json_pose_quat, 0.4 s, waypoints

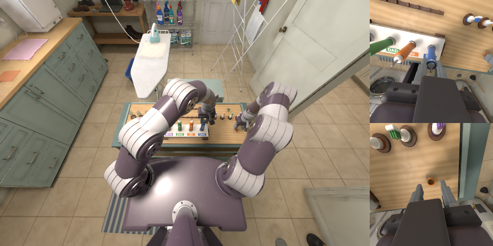R 425 -393 61, 0 0 -100, -1 -100 0, 46. L 414 -125 173, 0 0 -100, 0 -100 0, 24. Base. Head 0 60. Camera 9 -3 858, 50 0 -87, 0 -100 0
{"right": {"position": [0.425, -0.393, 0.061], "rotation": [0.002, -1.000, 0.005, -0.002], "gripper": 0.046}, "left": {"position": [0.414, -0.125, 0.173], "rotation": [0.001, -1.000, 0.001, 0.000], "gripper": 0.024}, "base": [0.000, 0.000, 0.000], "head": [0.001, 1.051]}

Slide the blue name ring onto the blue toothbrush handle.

{"right": {"position": [0.424, -0.394, 0.029], "rotation": [0.002, -1.000, 0.005, -0.001]}, "left": {"position": [0.414, -0.125, 0.170], "rotation": [0.001, -1.000, -0.004, 0.005], "gripper": 0.040}}
